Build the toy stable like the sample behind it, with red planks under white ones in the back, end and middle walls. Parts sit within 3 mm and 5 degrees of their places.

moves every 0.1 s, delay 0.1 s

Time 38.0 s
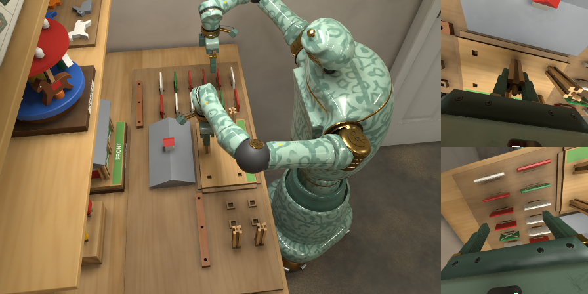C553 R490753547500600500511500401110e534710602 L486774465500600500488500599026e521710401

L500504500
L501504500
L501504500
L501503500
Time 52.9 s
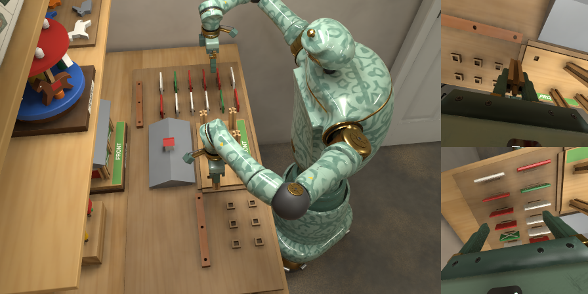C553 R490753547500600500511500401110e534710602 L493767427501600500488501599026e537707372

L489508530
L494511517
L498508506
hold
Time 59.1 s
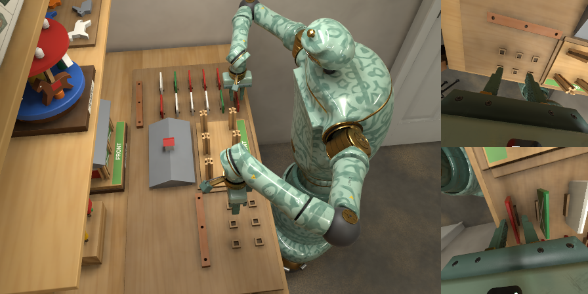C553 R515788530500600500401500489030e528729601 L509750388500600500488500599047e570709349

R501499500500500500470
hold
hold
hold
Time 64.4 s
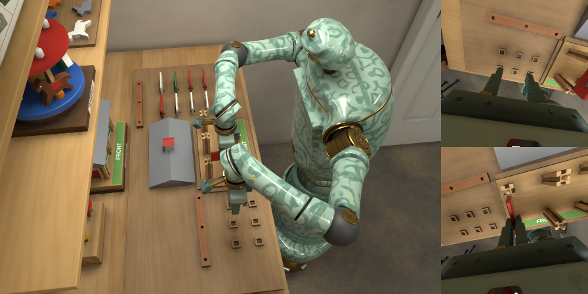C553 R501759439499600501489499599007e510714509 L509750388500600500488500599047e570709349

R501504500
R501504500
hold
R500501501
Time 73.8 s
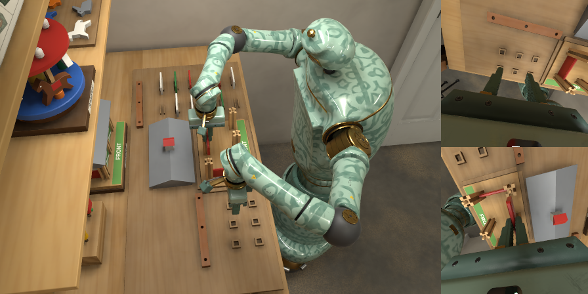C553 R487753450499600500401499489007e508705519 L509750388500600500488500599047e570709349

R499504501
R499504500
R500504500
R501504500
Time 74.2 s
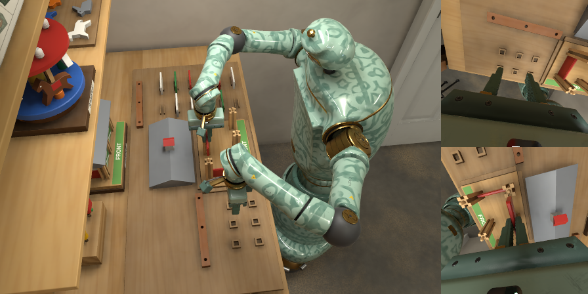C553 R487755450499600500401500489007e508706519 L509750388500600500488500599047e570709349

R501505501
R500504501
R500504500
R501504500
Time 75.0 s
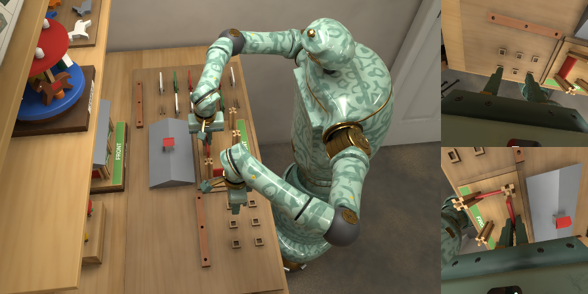C553 R487759450500600500401500489007e507708519 L509750388500600500488500599047e570709349

R501504501
hold
R500501500
hold
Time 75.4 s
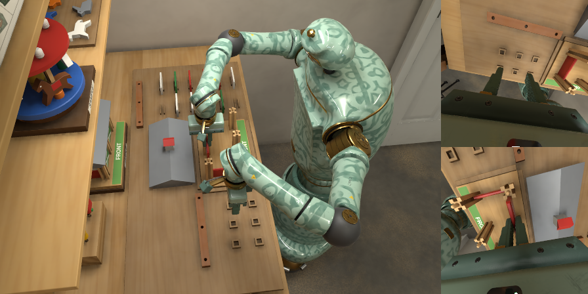C553 R487761450500600500401500489007e507709519 L509750388500600500488500599047e570709349

hold
R501510500e497512502
R501523500e495519502
R501531501e495520503
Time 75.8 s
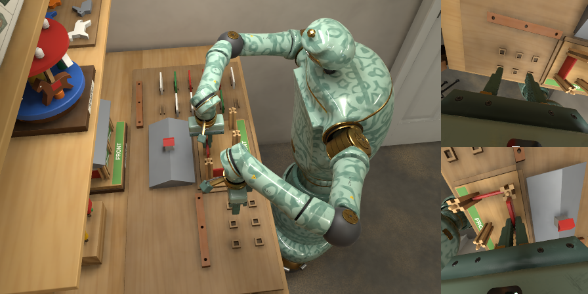C553 R487766450499600500401499489007e506713520 L509750388500600500488500599047e570709349

R500533501
R501533500
R501531500
R501523500
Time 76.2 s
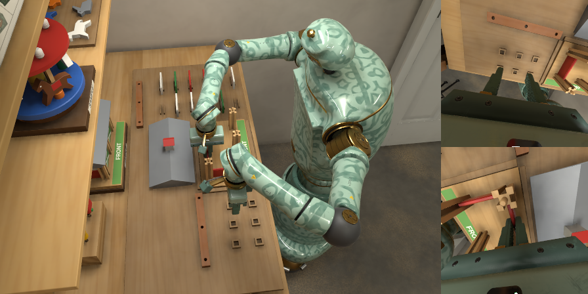C553 R487780450500600500401500489007e504722520 L509750388500600500488500599047e570709349

R500513500
R501506500
hold
hold
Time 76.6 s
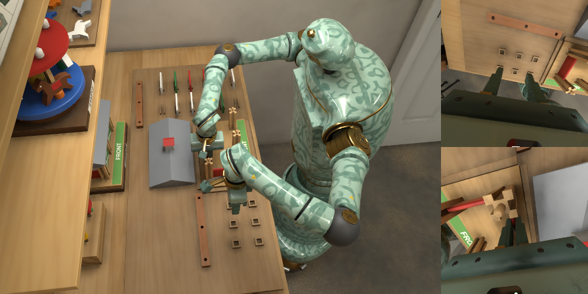C553 R487783450499600500401499489007e504724520 L509750388500600500488500599047e570709349

hold
R500500500500500500500
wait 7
R500500500500500500523
hold
hold
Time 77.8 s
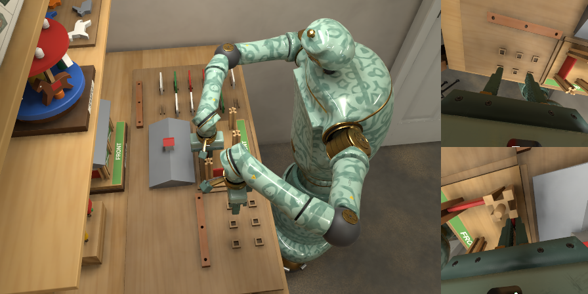C553 R487784450499600500401499489030e504724520 L509750388500600500488500599047e570709349

R501499500
hold
hold
R501497501
R501488501
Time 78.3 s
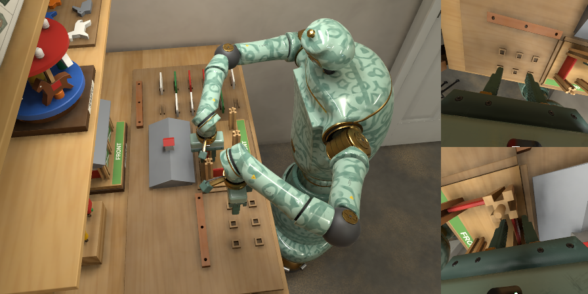C553 R487783450499600500401499489030e504723520 L509750388500600500488500599047e570709349

R501476501
R501463501
R501453501
R501450507
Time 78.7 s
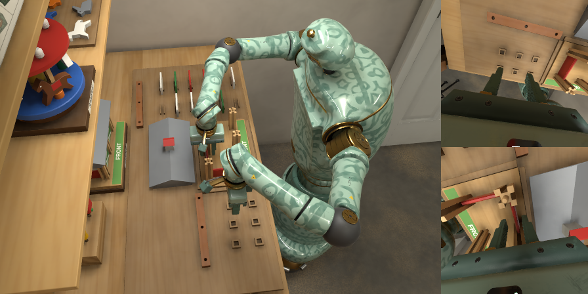C553 R487766451499600500401499489030e505714520 L509750388500600500488500599047e570709349

R502452515
R503463529
R504476541
R504491549
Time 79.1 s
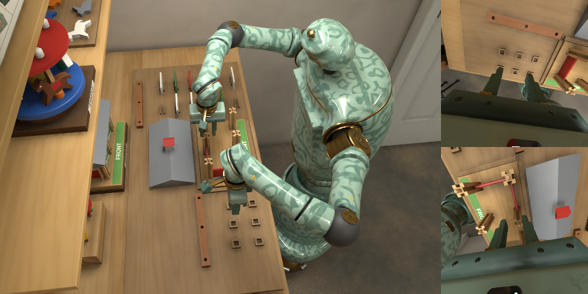C553 R488753462499600500401499489030e506704531 L509750388500600500488500599047e570709349

R504502551e497504552
R504509552e499509552
R504511552e503509552
R505512553e507508551
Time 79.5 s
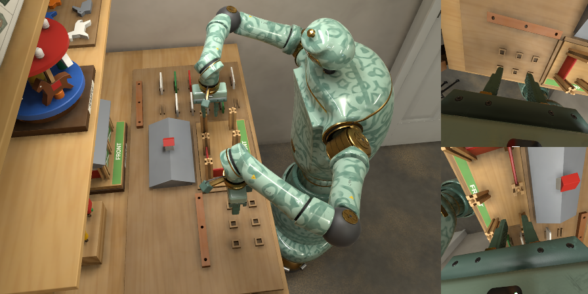C553 R489755483499600499401499489030e505706554 L509750388500600500488500599047e570709349

R505512552e510509549
R504512552
R504511553
R505511553
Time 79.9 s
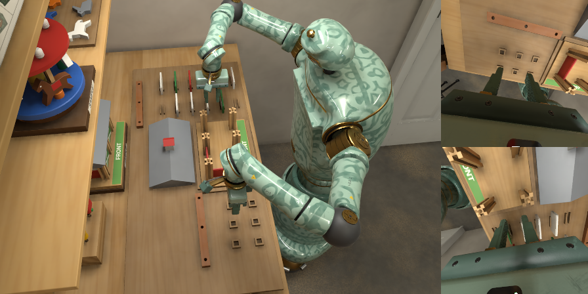C553 R491760505499600499401499489030e511710575 L509750388500600500488500599047e570709349

R505512552
R505512552
R504511553
R504511553
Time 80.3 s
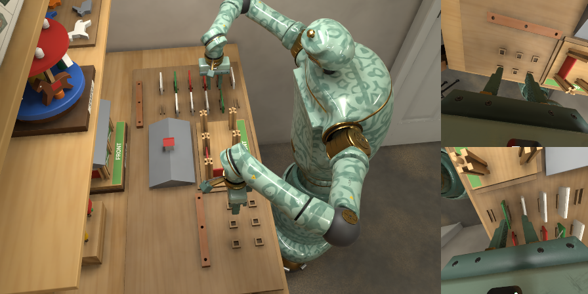C553 R493764527499600499401499489030e523714593 L509750388500600500488500599047e570709349

R505512552
R505513552
R505513552
R504516548
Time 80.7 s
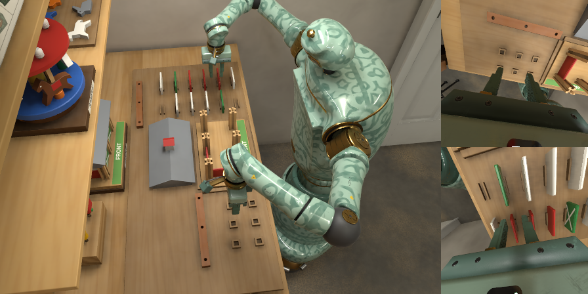C553 R495770549500600499401500489030e538719607 L509750388500600500488500599047e570709349

R504520542
R502521529
R501519516
R501512506
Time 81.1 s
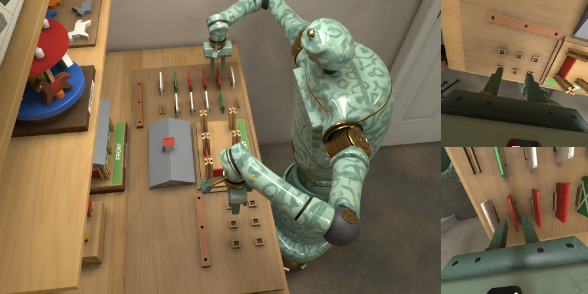C553 R496778562500600499401500489030e547724612 L509750388500600500488500599047e570709349

hold
hold
hold
R501509499
R502519498
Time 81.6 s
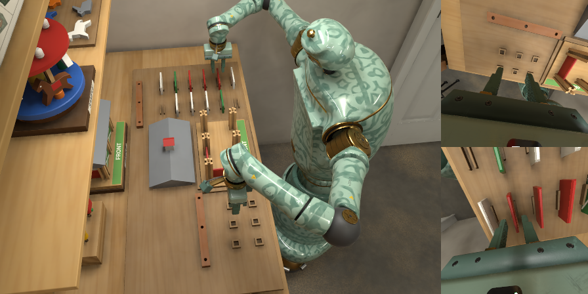C553 R496779562500600500401500489030e547725613 L509750388500600500488500599047e570709349

R502521498
R501517499
R500510500
R500503500
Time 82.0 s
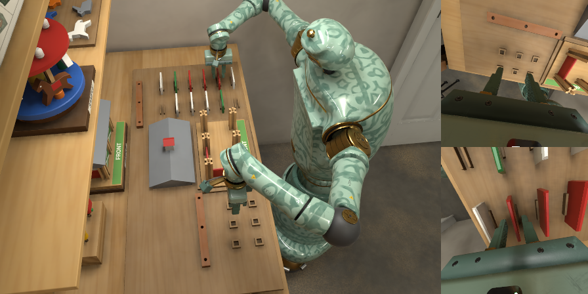C553 R497788561500600500401500489030e547727612 L509750388500600500488500599047e570709349

hold
R501499500500500500470
hold
hold
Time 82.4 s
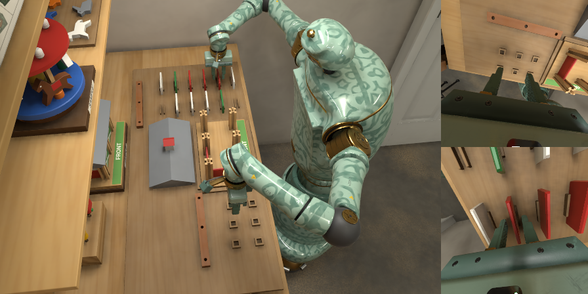C553 R497788561500600500401500489007e547727612 L509750388500600500488500599047e570709349

hold
hold
hold
R501487500500502500500
R501474499500505500500
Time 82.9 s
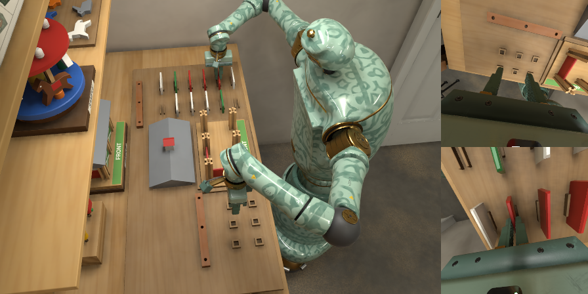C553 R497786561500600500401500490007e547726613 L509750388500600500488500599047e570709349

R501462498500510500500
R500456495500515500500
R500456490500518500500
R501462483500518499500e485483492
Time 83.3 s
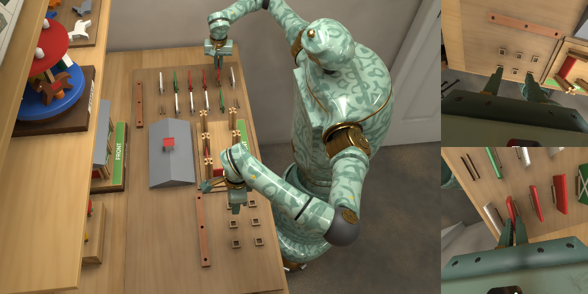C553 R497769559499600500400499510007e546722612 L509750388500600500488500599047e570709349

R501469475500518499500e482482487
R501474468500519500500
R501481461500519500500
R501487455500518500500
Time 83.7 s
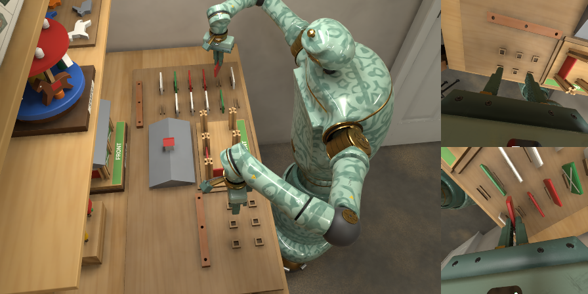C553 R497758546500600500407500537007e536715605 L509750388500600500488500599047e570709349

R502491451499518500500
R501492448499518500500
R501493448499519500500
R501493447499519500500
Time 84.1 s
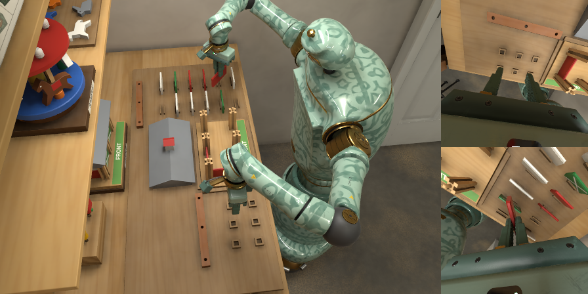C553 R497754525500600501420499561007e522711591 L509750388500600500488500599047e570709349

R501493448499518500500
R502493448499518500500
R501493448499519500500
R501493447499519500500
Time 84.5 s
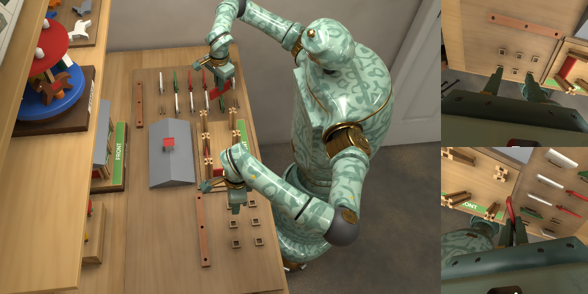C553 R498751503500600501440500580007e510709572 L509750388500600500488500599047e570709349

R501493447499519500500
R501493449500518501500
R501495452500518501500
R500497456499518501500
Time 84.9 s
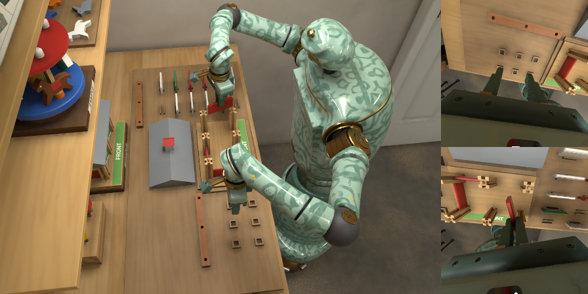C553 R498748481500600501464499593007e505707551 L509750388500600500488500599047e570709349

R500501461499518500500
R500505467499516500500
R500511477499512501500
R499514487499508501500
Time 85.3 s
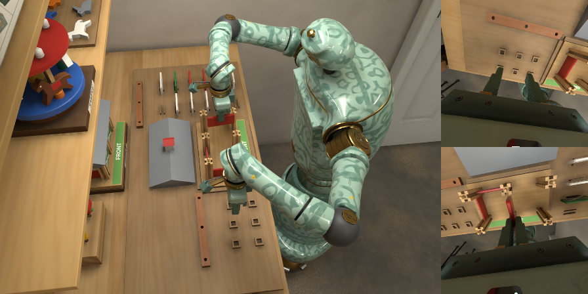C553 R498751467500600500486500599007e504709537 L509750388500600500488500599047e570709349

R500510495
R500504499500501500500
hold
hold
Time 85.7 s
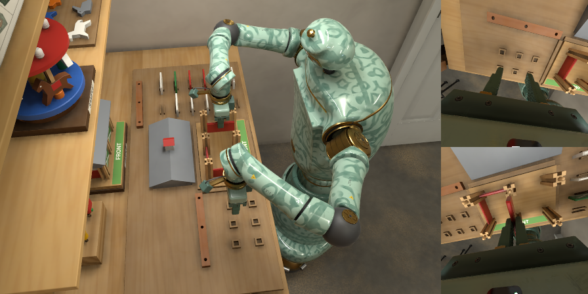C553 R498753465500600500489500599007e503711536 L509750388500600500488500599047e570709349

hold
R501501501
R501503502501500501500
R501505502
R501505501501500500500
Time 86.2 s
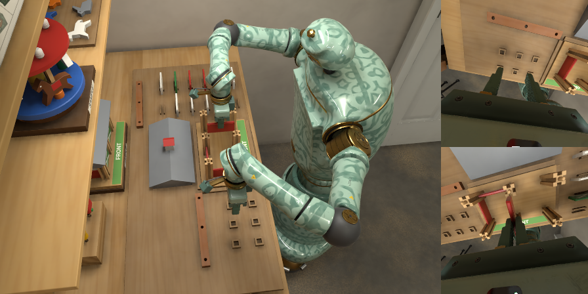C553 R498754466499600501489499599007e503712536 L509750388500600500488500599047e570709349

R501504500
R501504500
R501504500
R501505500
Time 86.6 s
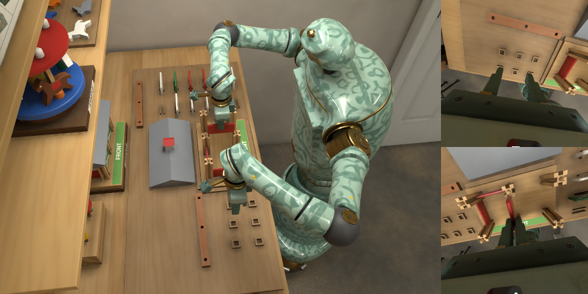C553 R498757466499600502489498599007e503713536 L509750388500600500488500599047e570709349

R501505500
R500505501
R500504501
R500504500
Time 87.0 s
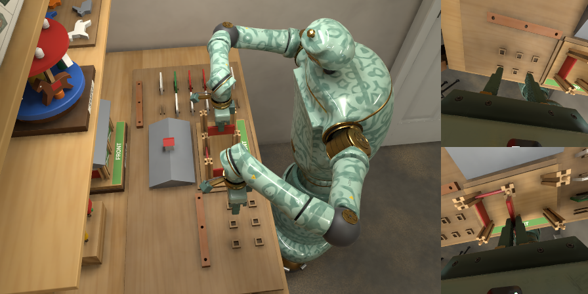C553 R498759466499600502489498599007e503714536 L509750388500600500488500599047e570709349

R501504500
R501504500
hold
hold
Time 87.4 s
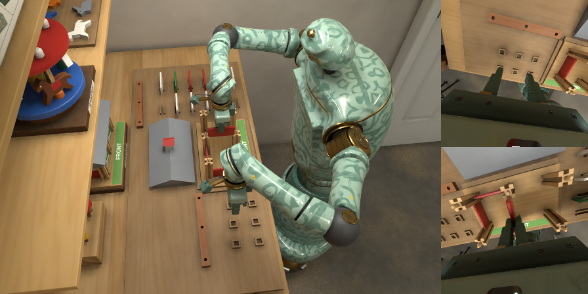C553 R499761466499600502489498599007e502715536 L509750388500600500488500599047e570709349

hold
R500511500
R500523500
R501531501
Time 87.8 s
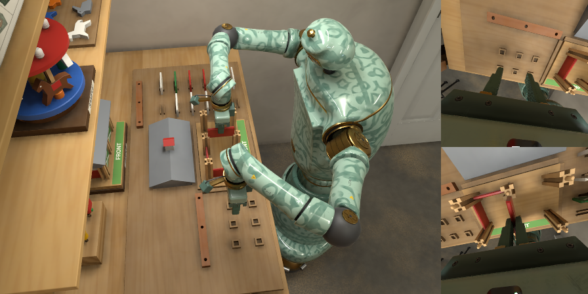C553 R498766466499600502489498599007e502718536 L509750388500600500488500599047e570709349

R501533501
R501533500
R501531500
R501523500
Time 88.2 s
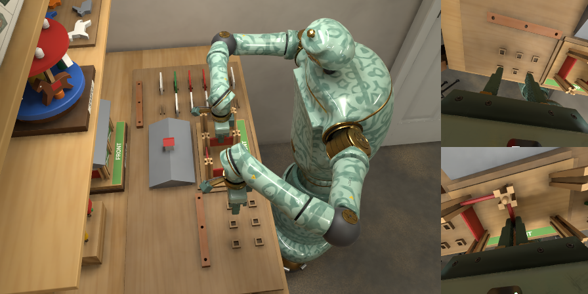C553 R499778466499600502489498599007e501727537 L509750388500600500488500599047e570709349

R500514500
hold
R501501501
hold
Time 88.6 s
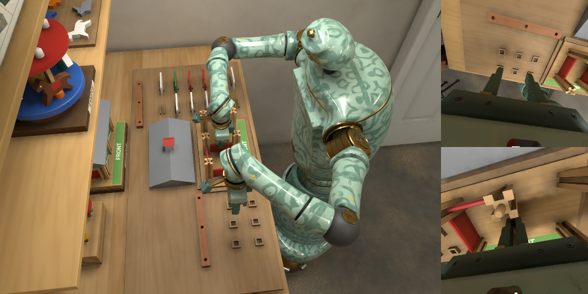C553 R499783466499600502489498599007e501730537 L509750388500600500488500599047e570709349

hold
R500500500500500500523
hold
hold
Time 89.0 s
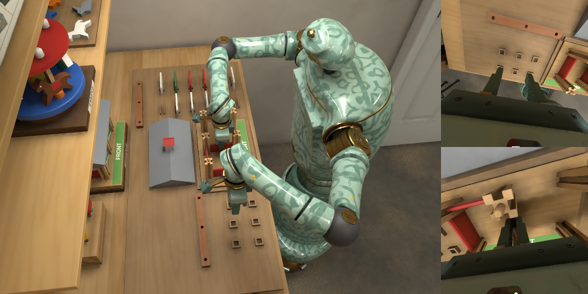C553 R499784466499600501489499599030e501730537 L509750388500600500488500599047e570709349

hold
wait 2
R501487500
R501474501500498500500
R501462502500491500500e501477501
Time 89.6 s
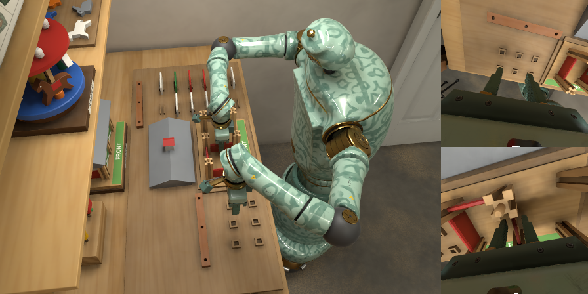C553 R499780466499600501489499599030e501726537 L509750388500600500488500599047e570709349

R500456504500485500500e502472502
R499458509500482500500
R498464515500481500500
R496474523500481500500
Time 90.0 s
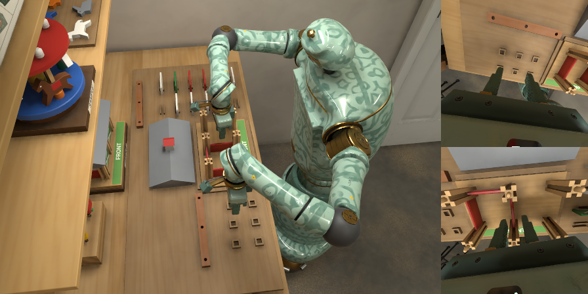C553 R498763469499600501467499594030e502715540 L509751388500600500488500599047e570709349

R495483530500481500500
R493493538500481499500
R492500545500481499500
R491505549500482500500
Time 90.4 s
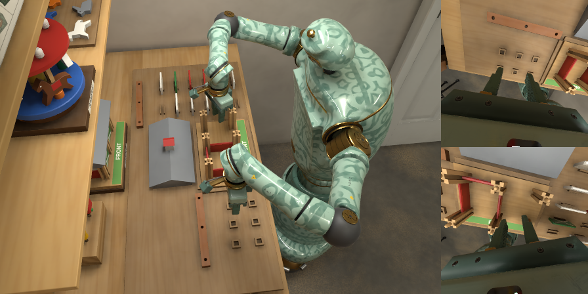C553 R495757483499600500442499582030e505711556 L509750388500600500488500599047e570709349

R491508551501482500500
R491510552501481500500
R491510552500481500500
R491509552500481500500
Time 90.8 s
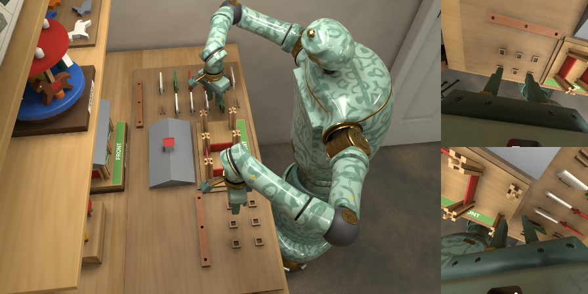C553 R491761504499600500422499562030e511712576 L509750388500600500488500599047e570709349

R490509552501481500500
R490509552501481500500
R491510552501481500500
R491510552500481500500
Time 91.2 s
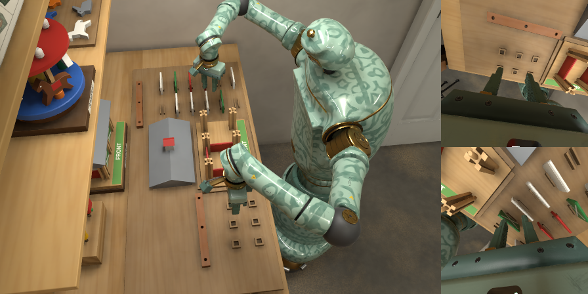C553 R487765526500600500408500538030e522714592 L509750388500600500488500599047e570709349

R491509551500482500500
R491510548501482500500
R492511543501481500500
R493513539501482500500
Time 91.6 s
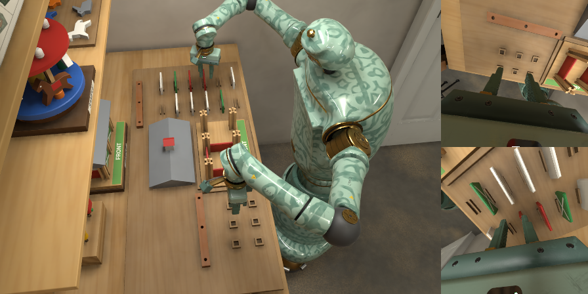C553 R483770547500600500401500512030e532717602 L509750388500600500488500599047e570709349

R494515533501484501500
R496518523500488500500
R499518513500492500500
R500511505
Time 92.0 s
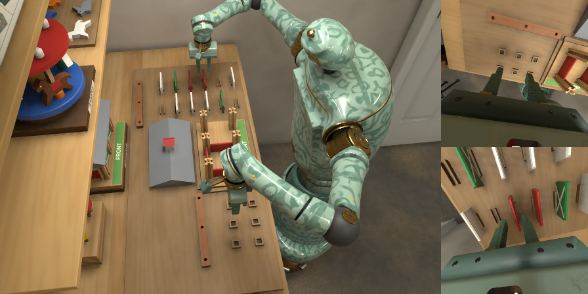C553 R481777559501600499400500491030e536721606 L509750388500600500488500599047e570709349

R500503501
hold
hold
R501510499
R501520498
